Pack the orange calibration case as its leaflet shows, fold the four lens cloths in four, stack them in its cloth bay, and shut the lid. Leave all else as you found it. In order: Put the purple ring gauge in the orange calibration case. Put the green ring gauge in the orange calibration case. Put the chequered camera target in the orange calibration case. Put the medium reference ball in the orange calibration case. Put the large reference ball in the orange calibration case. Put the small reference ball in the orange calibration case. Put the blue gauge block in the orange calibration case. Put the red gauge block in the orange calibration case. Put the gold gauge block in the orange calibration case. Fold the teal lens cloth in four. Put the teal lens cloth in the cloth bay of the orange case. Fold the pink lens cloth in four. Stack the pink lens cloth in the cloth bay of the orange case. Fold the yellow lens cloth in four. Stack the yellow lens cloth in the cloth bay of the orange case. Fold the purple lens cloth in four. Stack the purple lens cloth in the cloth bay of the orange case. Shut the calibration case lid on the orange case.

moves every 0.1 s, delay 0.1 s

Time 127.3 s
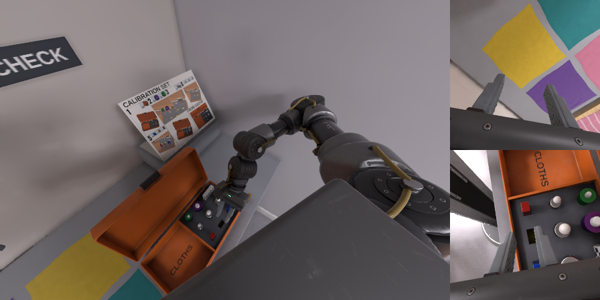C548 R498646297470585456417500556028e571573357 L373601257500600500502500400058e351520201 E470548

R531498533509500494500
R532502534509500493507e521482497
R531505534509500493500e519483497
R531507534510500493504e517488496
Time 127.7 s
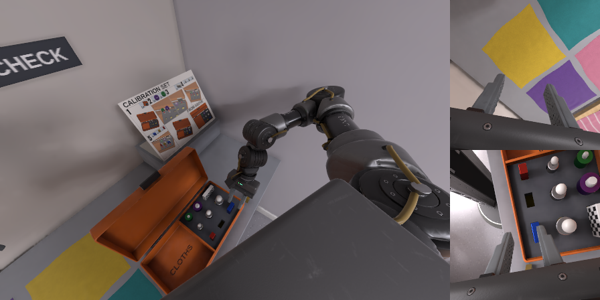C548 R510645310477592467417500556035e580565357 L373601257500600500502500400058e351520201 E470548

R531511533511500493500e515495495
R530514530510499493500e513499495
R525520525507499495500e512503495
R519523518504500497500e512507495
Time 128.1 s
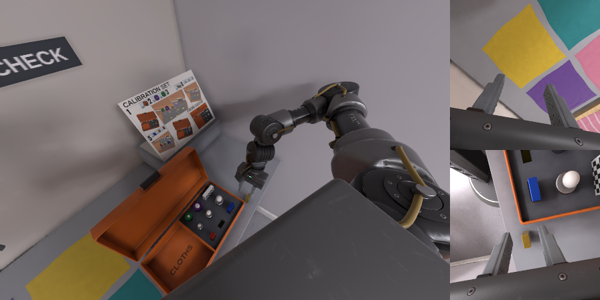C548 R524650324487597480417500555039e588563354 L373601257500600500502500400058e351520201 E470548

R512522511e508512495
R507516506e505510496
R503509502e501506498
Re499500500
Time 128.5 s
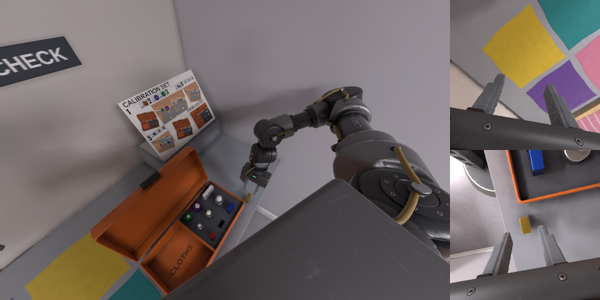C548 R528657328489598482417500555039e590566353 L373600257500600500502500400058e351520201 E470548

hold
hold
R500500500
hold
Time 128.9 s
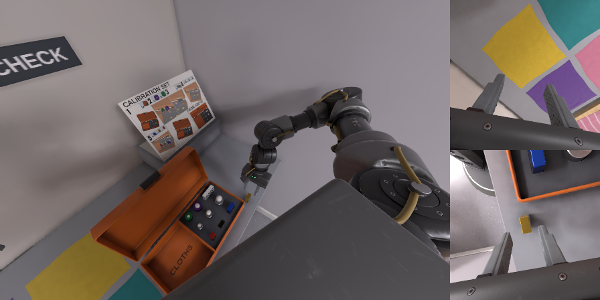C548 R528658328489598483417500555039e590566353 L373600257500600500502500400058e351520201 E470548

hold
R499505499
R498510498
R498517497
R498521497
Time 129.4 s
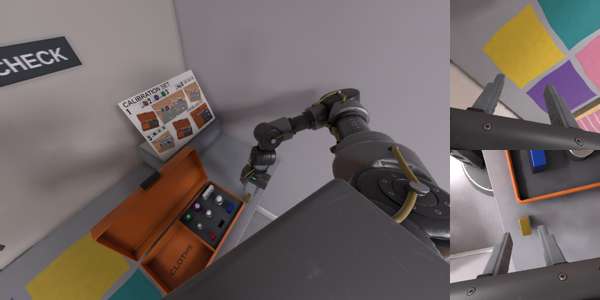C548 R528660328489598483417500555039e590567353 L373600257500600500502500400058e351520201 E470548

R498522497
R498520498
R499516498
R499511498501501500500
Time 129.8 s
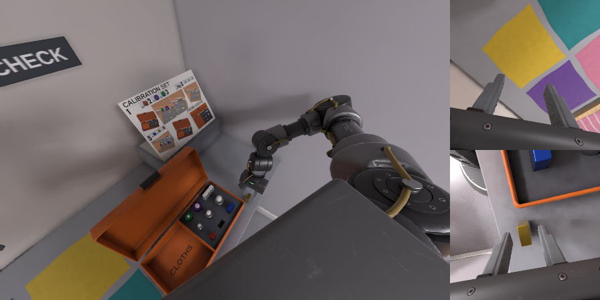C548 R527669327489598482417500555039e588572353 L373600257500600500502500400058e351519201 E470548

R500505499
hold
R500500500
hold
hold
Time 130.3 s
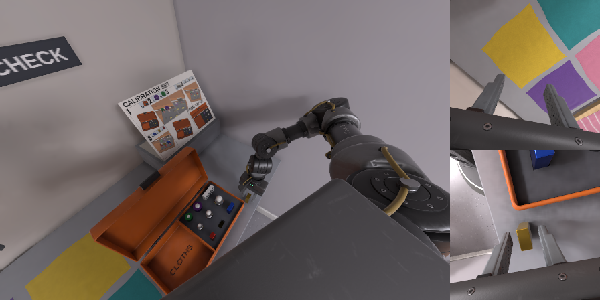C548 R527671326489598483417500556039e587574352 L373600257500600500502500400058e351520201 E470548

R500500500500500501461
hold
hold
hold
hold
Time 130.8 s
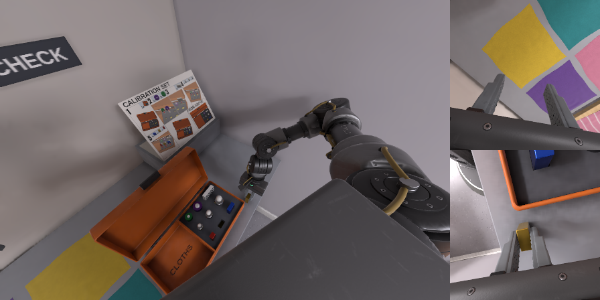C548 R527671326488598483417499556016e588574352 L373600257500600500502500400058e351520201 E470548

hold
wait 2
R500492500
R500483501
R500471501
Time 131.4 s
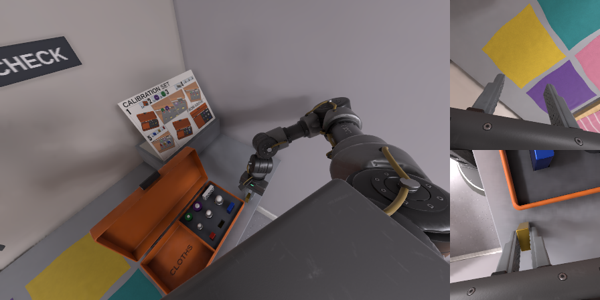C548 R527669326488598483417499556015e588574352 L373600257500600500502500400058e351520201 E470548

R500464501
R499459501
R497460500
R488467494e485478508
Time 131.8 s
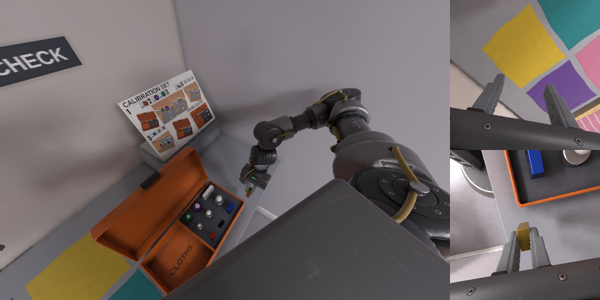C548 R526653327487598484417499556015e590564353 L373600257500600500502500400058e351520201 E470548

R478476485
R470484478
R468489474
R468493472
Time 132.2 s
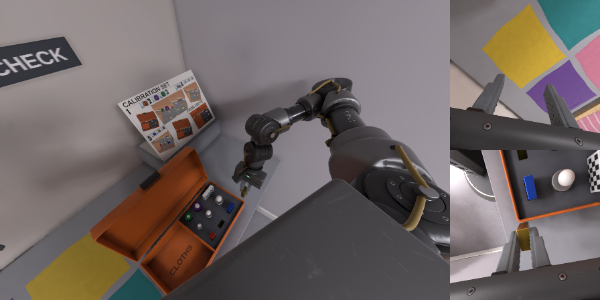C548 R518646321488598484417499556015e581560357 L373600257500600500502500400058e351520201 E470548

R470496471499499500500
R471499470
R473502469
R473505468500500500500
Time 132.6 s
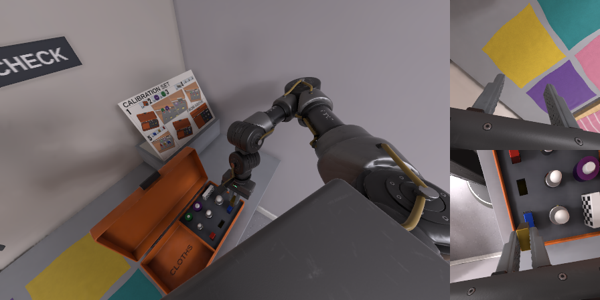C548 R507645310488598483417500556015e561562361 L373600257500600500502500400058e351520201 E470548

R474507469
R478512473e453512494
R484517478
R492518487
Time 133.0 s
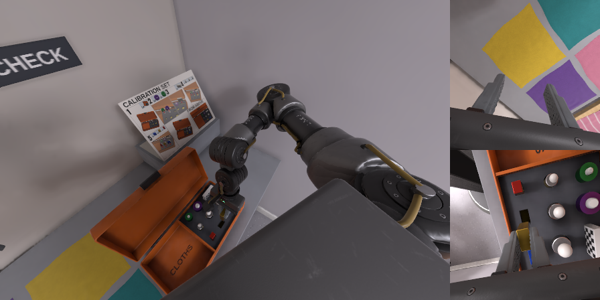C548 R497649299488598483417500556015e540566360 L373601257500600500502500400058e352520201 E470548

R497515494
R500509499
hold
hold
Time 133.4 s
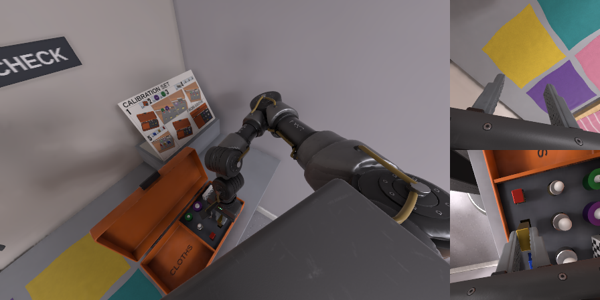C548 R495654296488598483417500556015e535572358 L373601257500600500502500400058e351520201 E470548

hold
hold
R500500500
hold
hold
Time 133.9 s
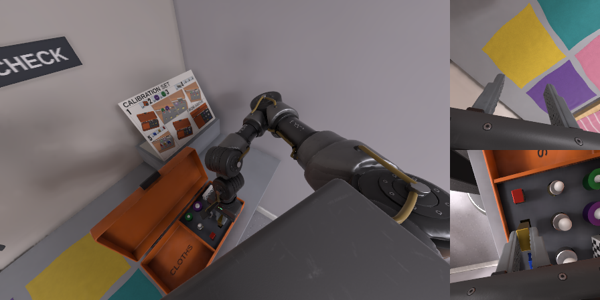C548 R496654296488598483417500556015e536572358 L373601257500600500502500400058e351520201 E470548

hold
R500501499
R500503500
R500505500
R500506500
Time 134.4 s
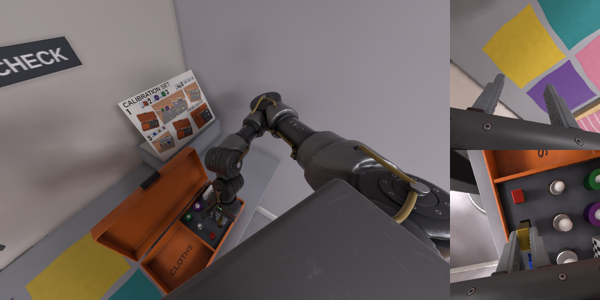C548 R496654296488598483417500556015e536573358 L373601257500600500502500400058e352520201 E470548

R500506500
R500506500
R500506500
R500506500
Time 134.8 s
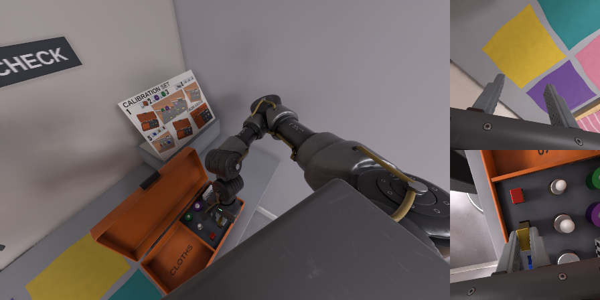C548 R495657296488598483417500556015e536575357 L373601257500600500502500400058e351520201 E470548

R500505500
R500505500
R500506500
R500506500
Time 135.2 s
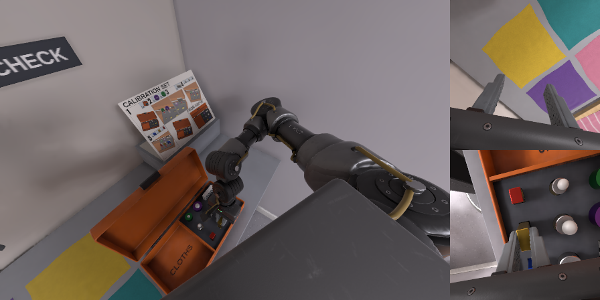C548 R495659296488598483417500556015e537577357 L373601257500600500502500400058e351520201 E470548

R500506500
R500506500
R500506500
R500506500
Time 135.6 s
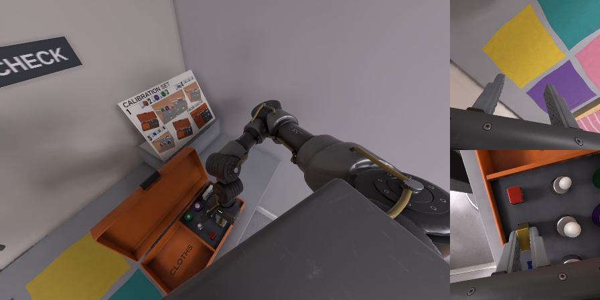C548 R495662296488598483417500556015e538580356 L373601257500600500502500400058e351520201 E470548

R501506500
R501506500
R500500500
hold
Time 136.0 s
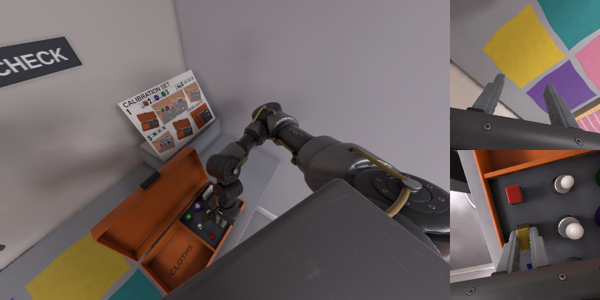C548 R495663296488598483417499556015e539581356 L373601257500600500502500400058e351520201 E470548

hold
hold
hold
hold
R501500500500500500513
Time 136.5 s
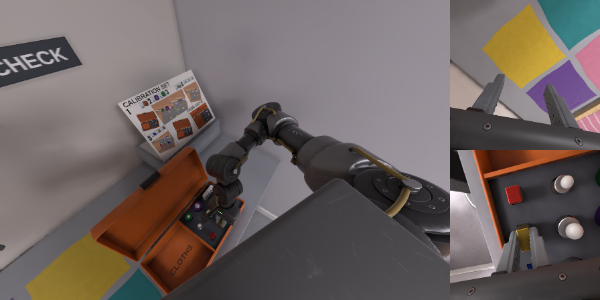C548 R495663296488598483417500556015e538581356 L373601257500600500502500400058e351520201 E470548

hold
hold
hold
R500499500
R500493500
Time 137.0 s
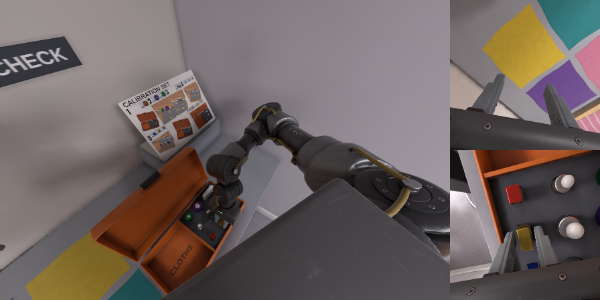C548 R495663296488598483417500556028e538581356 L373601257500600500502500400058e351520201 E470548

R501484502
R503473505501500500500
R505465509502501499507
R505462514504501498500e489449507
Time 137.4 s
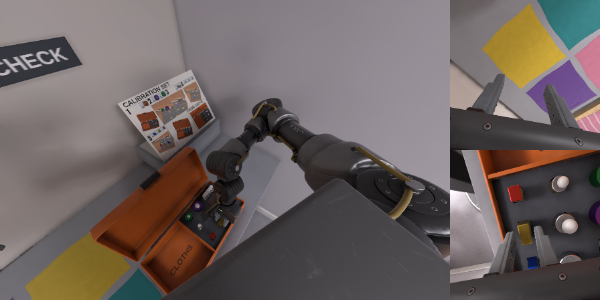C548 R496658297488598483417499556028e538576357 L373601257500600500502500400058e352520201 E470548

R504463519505500496512e487441505
R501465525506500495500e491444503
R498469529506500495505e499455501
R497473533506500496500e504454500
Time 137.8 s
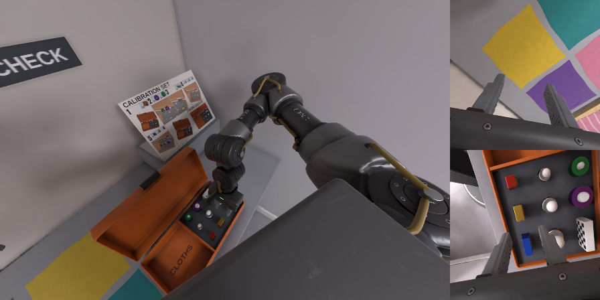C548 R497644304492599489417499556040e534556359 L373601257500600500502500400058e351520201 E470548

R496476536506500496503e506455499
R495479536505500496500e507464498
R495483532504500497500e508476498
R496489525503500498500
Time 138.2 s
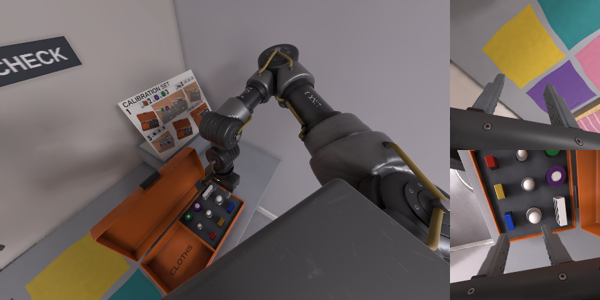C548 R496634317497600497417499556048e536540359 L373600257500600500502500400058e351519201 E470548

R497493519503500498500
R499497511
R500498504501500500503
R500500500500500500500
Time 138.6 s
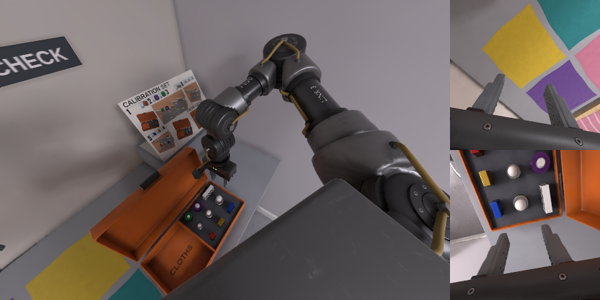C548 R495630325500600500417500556048e538536358 L373601257500600500502500400058e351520201 E470548

hold
R500500500
hold
hold
B499500497
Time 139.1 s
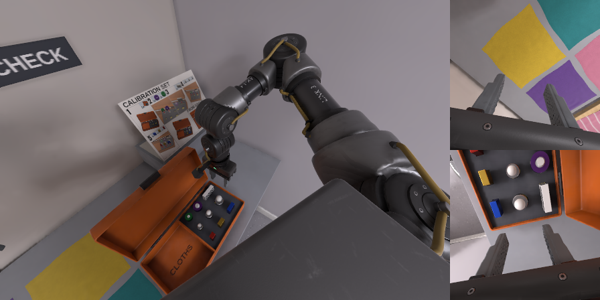C548 R495630325500600500417500556051e538536358 L373601257500600500502500400058e352520201 E470548

B495500487
B488500470
R502500499 L502499500 B482501454
R504499499 L504498500 B477501440
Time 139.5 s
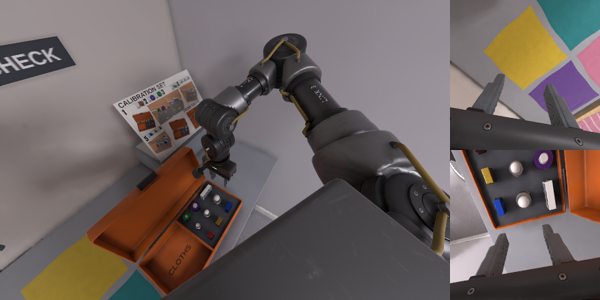C548 R495630325500600500417500556051e543535356 L373601257500600500502500400058e353520203 E470548

B473502431
R503500500 B471502427
L500500500 B471502427
B473502433
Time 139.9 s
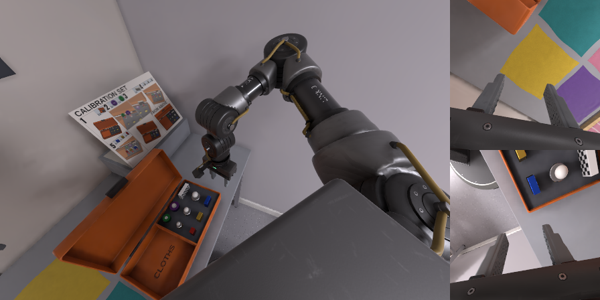C548 R495630325500600500417500556051e538535358 L373600257500600500502500400058e351519201 E470548

B476502440
B481501451
R499500500 B487501467
L498501500 B493500484
